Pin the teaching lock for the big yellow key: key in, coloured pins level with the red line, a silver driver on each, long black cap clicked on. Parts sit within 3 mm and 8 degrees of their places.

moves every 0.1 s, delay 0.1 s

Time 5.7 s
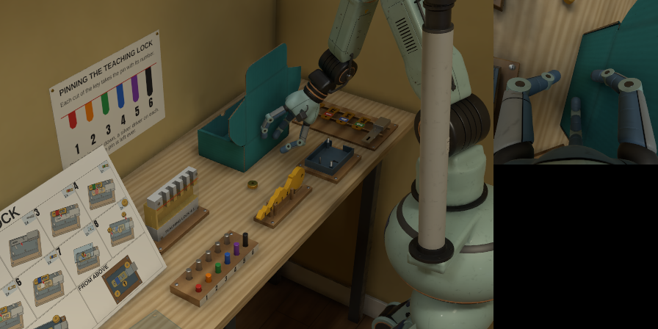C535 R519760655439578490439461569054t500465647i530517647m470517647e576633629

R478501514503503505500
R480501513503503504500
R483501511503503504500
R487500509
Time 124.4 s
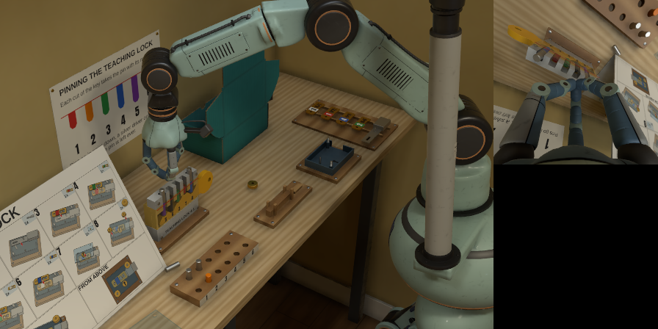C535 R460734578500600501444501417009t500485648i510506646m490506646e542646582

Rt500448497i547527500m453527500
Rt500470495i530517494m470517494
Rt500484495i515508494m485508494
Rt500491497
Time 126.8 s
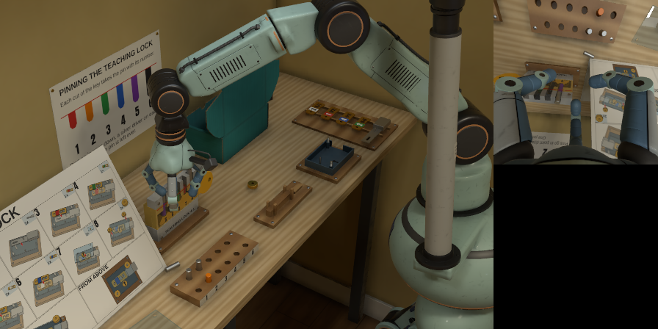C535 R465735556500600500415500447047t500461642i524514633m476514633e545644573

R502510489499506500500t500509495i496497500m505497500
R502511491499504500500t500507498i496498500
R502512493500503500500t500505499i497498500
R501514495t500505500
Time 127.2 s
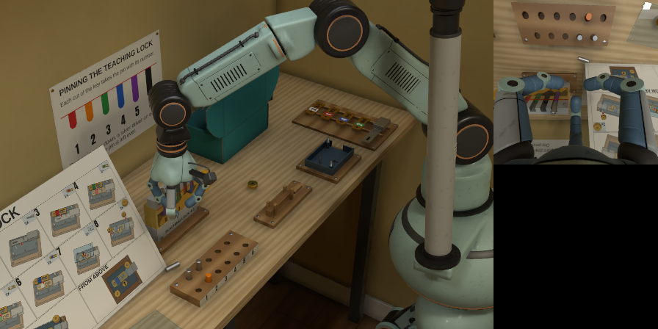C535 R466739551500600500410500455028t500474633i517510633m483510633e544645571

R500514497t500505500
R499514498t500505498i494497496m506496496
R499514498t500502500i499500500m501499500
R499515499t500505498i493496496m507496496
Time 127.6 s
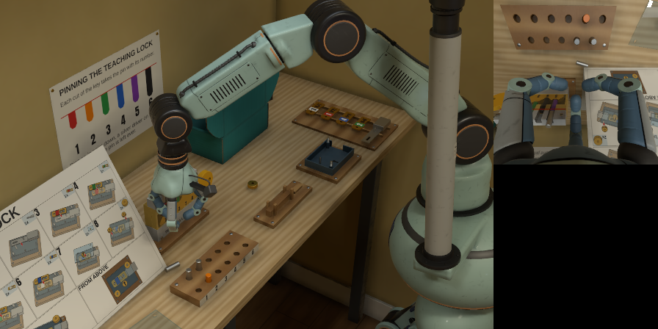C535 R466745550500600500410500456022t500479632i516509632m485509632e542647570

R499515499t500500501i501501501m498501501
R499515499t500501501i503501502m497502502
R500515499m496503502
R499514500
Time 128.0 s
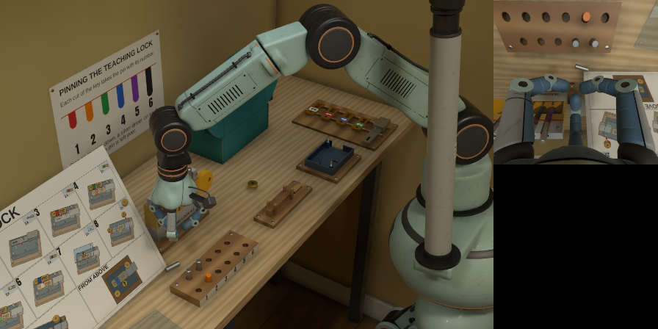C535 R466752549500600500410500456018t500481632i514508632m486508632e540650569

R499514500
R499515500
R499515499
R500514499
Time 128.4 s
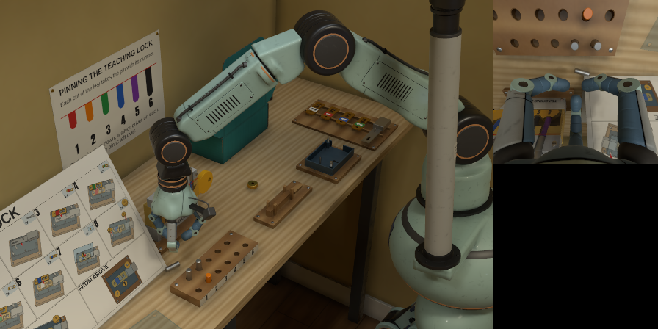C535 R465758549500600500410500456021t500481633i516509633m484509632e538653569

R500514500
R500515500
R500515500
R500512500
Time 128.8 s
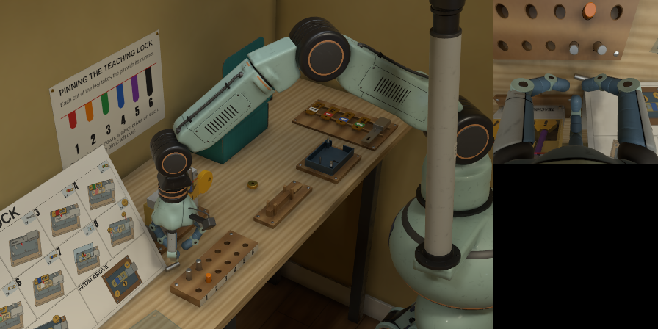C535 R465764549500600500410500456021t500481633i516509633m484509632e536656569

R500509500
R500505500
hold
hold
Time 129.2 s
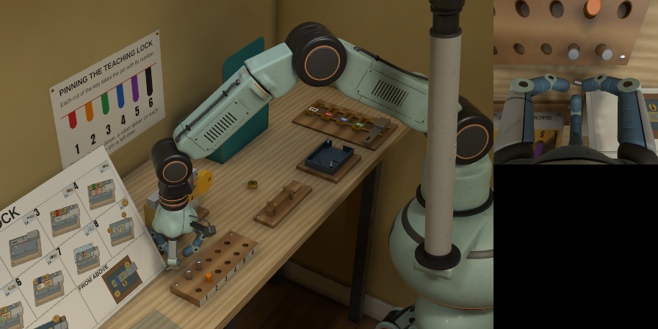C535 R465768549500600500410500456021t500481633i516509633m484509632e535658568

hold
hold
R499507501500501500500
R499513502
R499512501
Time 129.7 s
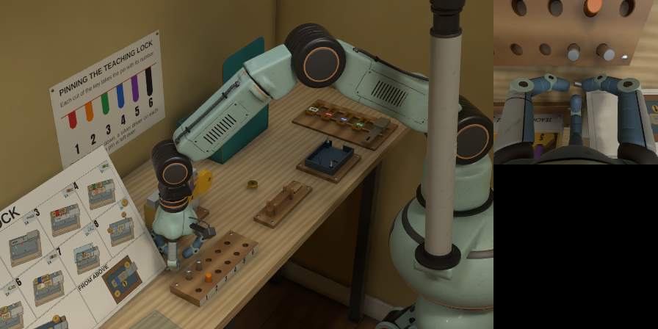C535 R465770549500600500410500457021t500481633i516509633m484509632e534658568

R500509500
R500507500
R500507500
R500504500
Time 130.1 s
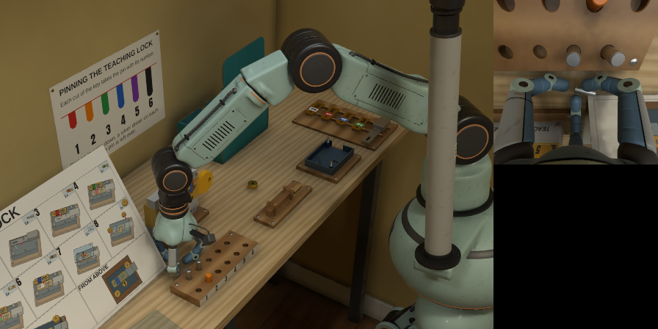C535 R465774549500600500410500457021t500481633i516509633m484509632e533661568

hold
hold
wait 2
R501501501t500505500i495498500m504497500
R501501502
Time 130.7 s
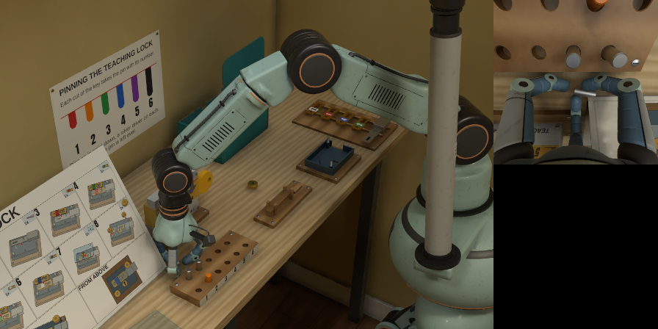C535 R465775549500600500410500457019t500482632i516509633m485509632e532661568

Rt500505500
Rt500504500i501500500m499500500
Rt500504500i501501500m499501500
Rt500504500
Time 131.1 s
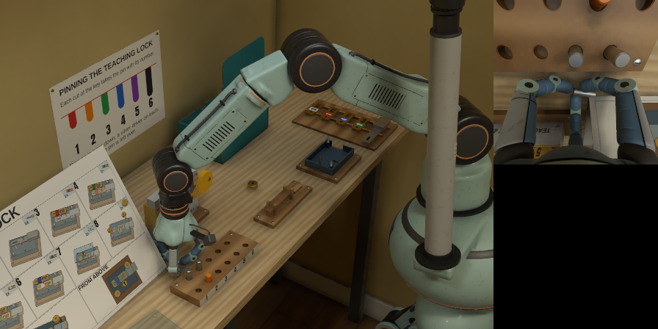C535 R465775550500600500410500457012t500489632i514507633m486508632e533661568

Rt500504500
R500501500t500499500i499500500m501500500
Rt500501499i496498498m503498498
Rt500501498i495497497m505497497
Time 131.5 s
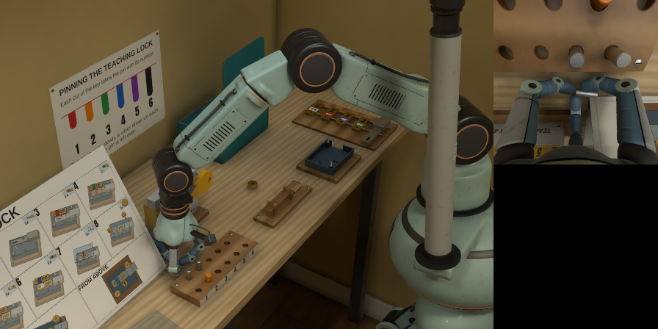C535 R465775550500600500410500457011t500491632i514508632m486508632e533661568

hold
hold
R500498500
R500496500i496500499
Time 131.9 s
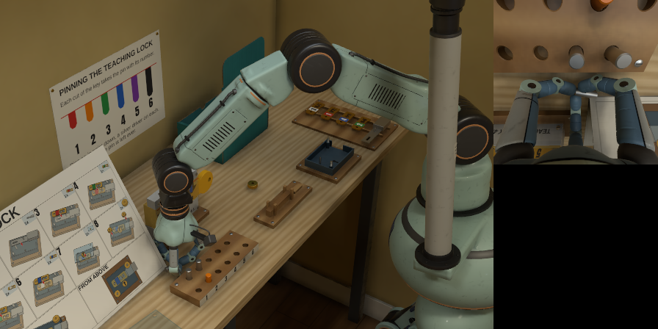C535 R465775550500600500410500457007t500492631i513505631m488507631e533661568

R500493500t500501500
R500491501
R501490501
R501489502
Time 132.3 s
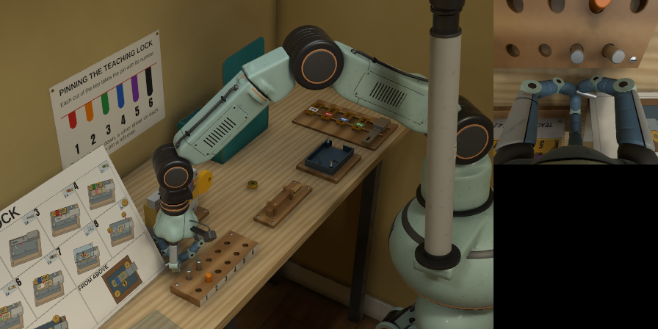C535 R465772550500600500410500457007t500492631i512505632m488506631e533660569

R501489502i497500498
R501490502
R501493501
hold
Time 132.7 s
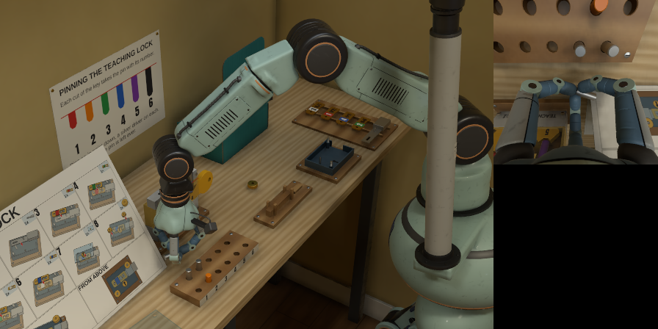C535 R466767551500600500410500457006t500492631i512505631m488506631e535657569

hold
hold
hold
R501493500
R502485501
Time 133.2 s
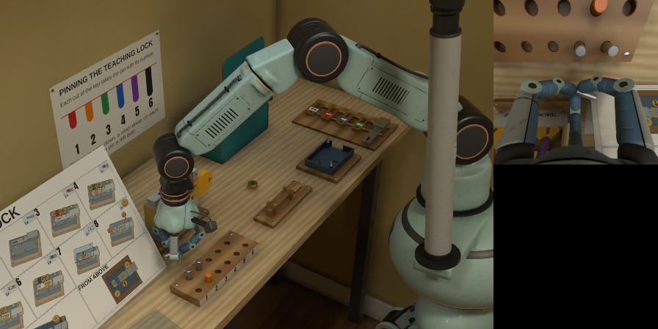C535 R466767551500600500410500457006t500492631i512505631m488506631e535656569

R503476502
R504469502
R505463503500502500500
R505462504499505501500
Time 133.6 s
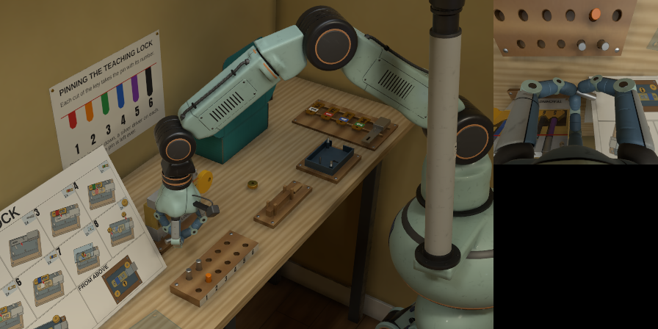C535 R468755552500600500410499457006t500492631i512505631m488506631e539650570

R504470505495511503500
R503479506492518505500
R503485507491521506500
R502486507490521505500
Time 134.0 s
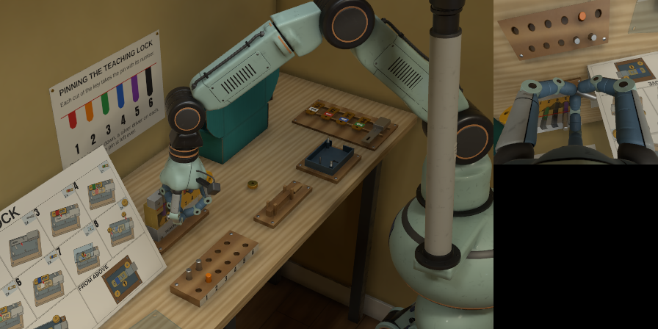C535 R469743554493599492403491477006t500492631i512505631m488506631e547641574

R502488506489521504500
R502489507488521504500
R502490508487520504500
R502490508487520503500
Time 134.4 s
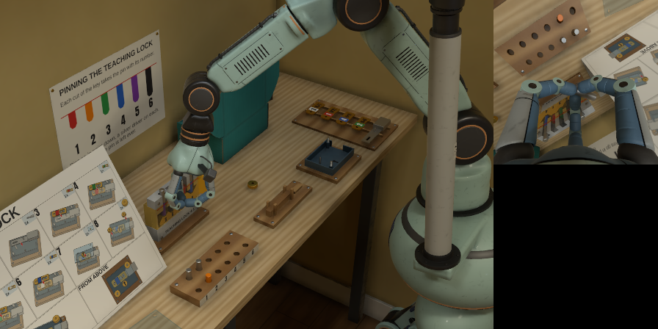C535 R470738556481596479402483511006t500492631i512505631m488506631e554635580

R502491508487520502500
R501492508486520502500
R501493508485519501500
R502493509485519500500
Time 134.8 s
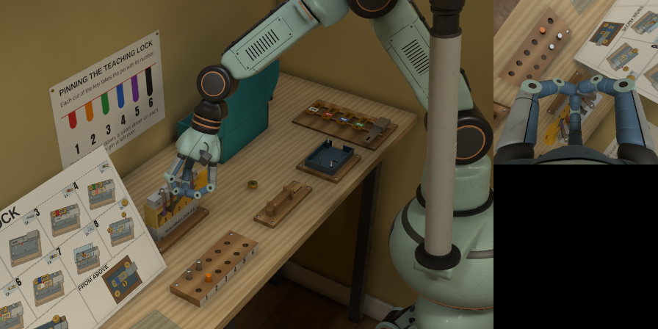C535 R470734560468589466413487547006t500492631i512505631m488506631e561630585

R502493509484518500500
R501493508484518499500
R501494509483517498500
R501495509483517498500
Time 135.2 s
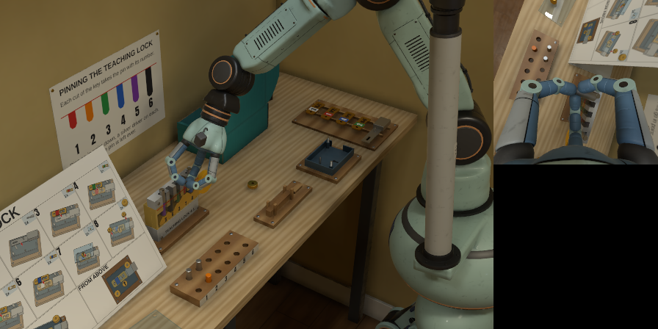C535 R471731563459579455429503570006t500492631i512505631m488506631e565628589

R501495509482516498500
R501495509481516498500
R501495509481515497500
R502495509481514496500
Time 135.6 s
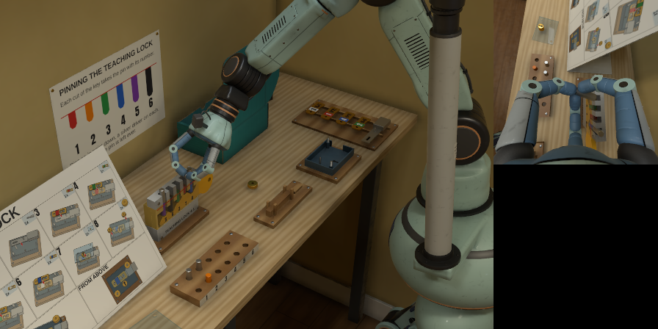C535 R471728566450569447446524581006t500492631i512505631m488506631e566627592

R501495509481513496500
R501496509480513495500
R501496510480512495500
R501496510479511495500
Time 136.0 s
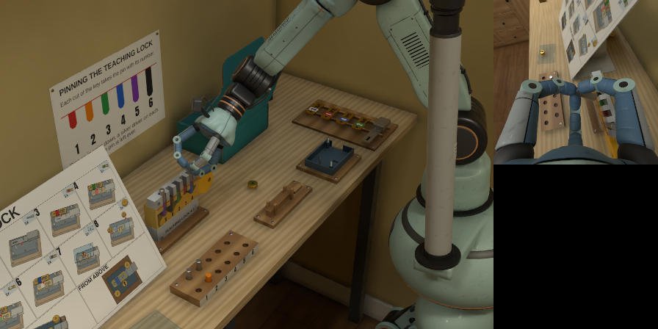C535 R472726570443555439465551579006t500492631i512505631m488506631e565628596

R500496510479510494500
R499497510479509494500
R498498511478509494500
R498499511478508493500
